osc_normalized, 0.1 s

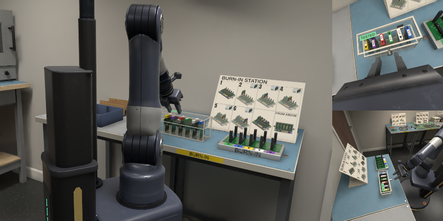R 361 276 139, 58 30 -75, 46 -89 1, 38. Base. Camera -360 -769 431, 53 82 -23, 84 -54 4

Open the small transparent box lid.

[0.027, 0.006, -0.063, 0.000, 0.000, 0.000, 0.36, 0.000, 0.000, 0.000]
